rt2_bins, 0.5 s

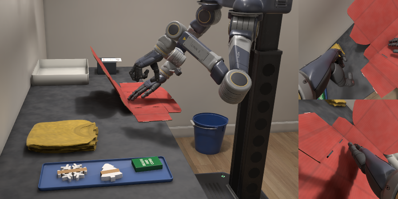R 388 -32 776, 3 0 -100, 99 11 3, 30, tips 56 104 74, 27 143 97, 4 153 101, -17 143 100, -39 121 88. L 463 200 943, 0 0 -100, -99 17 0, 26, tips 16 -19 106, 16 -75 108, 6 -44 74, -10 -40 66, -21 -39 59. Base. Camera 690 1540 1355, -17 -93 -33, -98 17 3

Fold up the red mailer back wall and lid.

0 161 106 127 128 128 130 177 128 128 128 128 128 128 128 128 128 128 128 128 128 128 128 133 91 113 129 127 121 187 128 128 128 128 128 128 128 128 128 128 128 128 128 128 128 128 128 128
